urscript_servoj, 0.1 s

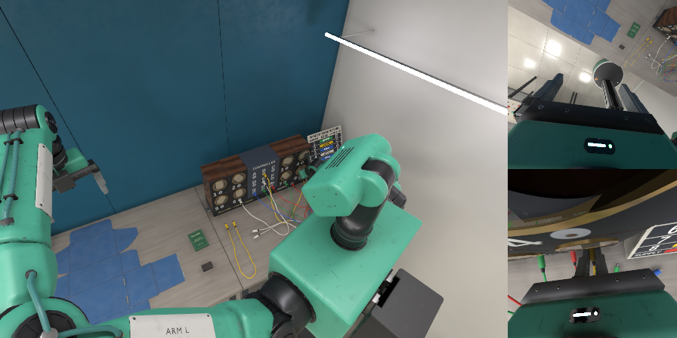R joints 17 57 -38 67 51 -35 24, 581 -635 76, 47 -15 -87, -29 -96 1, 11. L joints -18 137 33 87 134 -98 21, 528 396 780, 0 0 -100, 0 -100 0, 110. Torso joints 866. Base. Camera -34 391 1283, 50 -50 -70, -70 -71 1
servoj([0.2970, 0.9870, -0.6577, 1.1623, 0.8914, -0.6180, 0.4261]) # right
rq_move(229) # right
servoj([-0.3133, 2.3876, 0.5772, 1.5138, 2.3371, -1.7064, 0.3700]) # left
rq_move(0) # left
set_torso([0.866])
set_base([0.000, 0.000, 0.0000])

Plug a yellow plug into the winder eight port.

servoj([0.2942, 0.9900, -0.6569, 1.1675, 0.8913, -0.6197, 0.4291]) # right
rq_move(183) # right
servoj([-0.3128, 2.3870, 0.5770, 1.5147, 2.3370, -1.7064, 0.3702]) # left
set_base([0.000, 0.000, 0.0002])
